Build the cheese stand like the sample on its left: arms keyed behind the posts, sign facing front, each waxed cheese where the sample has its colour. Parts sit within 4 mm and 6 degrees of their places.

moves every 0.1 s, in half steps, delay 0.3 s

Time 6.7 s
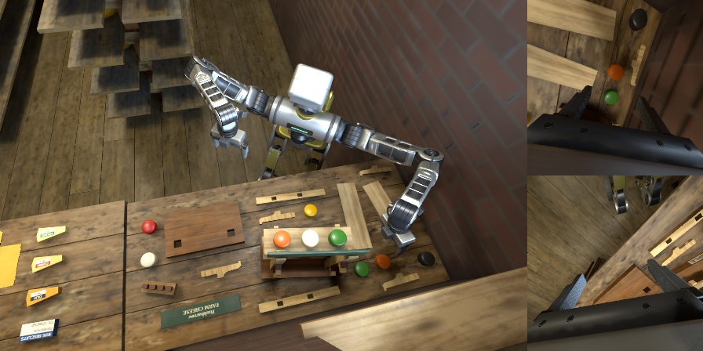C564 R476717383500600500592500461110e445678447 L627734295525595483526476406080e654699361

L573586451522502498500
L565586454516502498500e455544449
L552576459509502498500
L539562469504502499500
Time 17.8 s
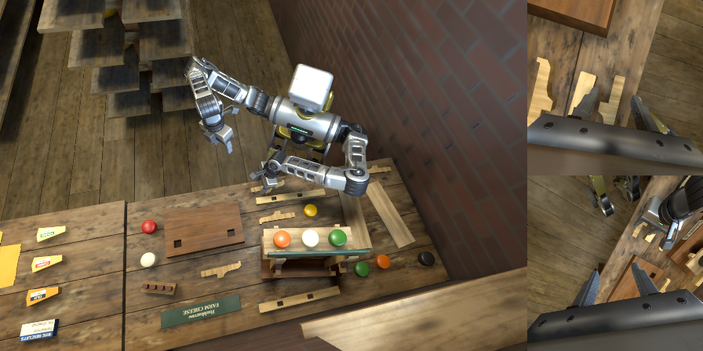C564 R467706381517598495569485429056e443680450 L504763365467594490473501596057e588696344

R464486523506546475500 L455384446489490529500
R478492520505532483500 L459380451491490530500
R487496513504520492500 L463376456491490530500
R495500507502508496500 L469374463490490533500
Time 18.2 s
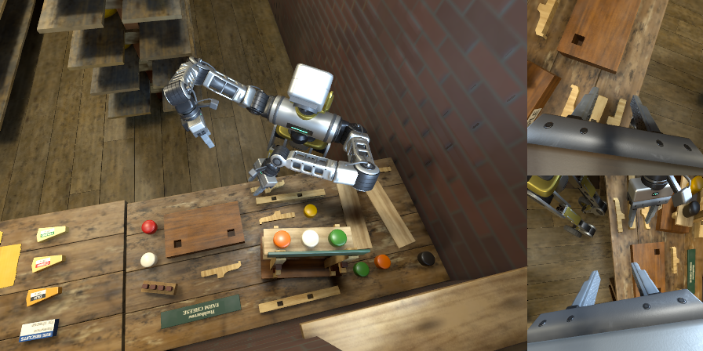C564 R456699385534593485522476405056e439687455 L495739354452585481466502594057e592689346

L473372473490490533500
L479368483493492533500e513468520
L487366493493494533500e513466523
L494366502493496533500e514468522
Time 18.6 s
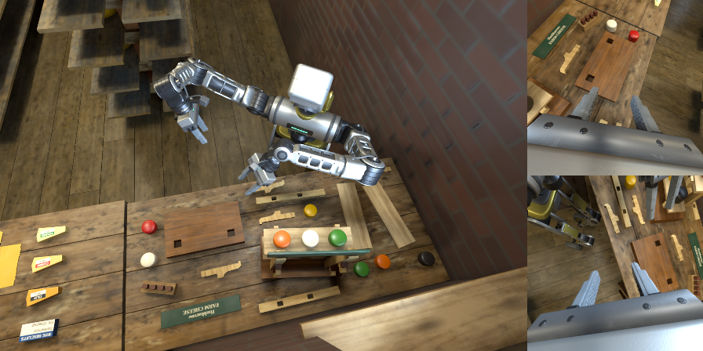C564 R454699387539590482508477403056e438689457 L488713345436571471459499591057e594684349

L500366510493496533500
L505366519495496532500
L509368531496498531500
L512372541498500530500
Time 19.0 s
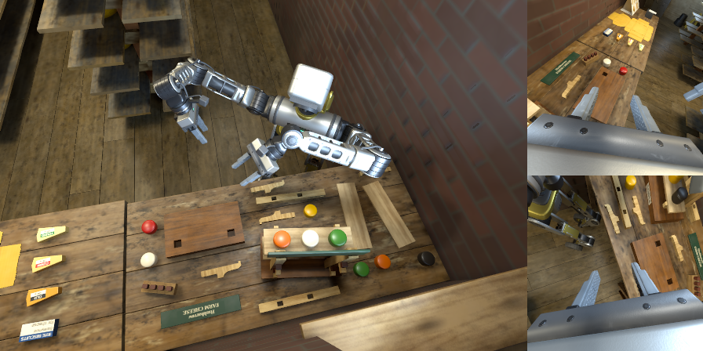C564 R454699387538591482509477403056e438688457 L485684344422552465456493589057e596677354

L513376549498500527500
L512382557498500524500
L507392561498502520500
L498412552498502514500
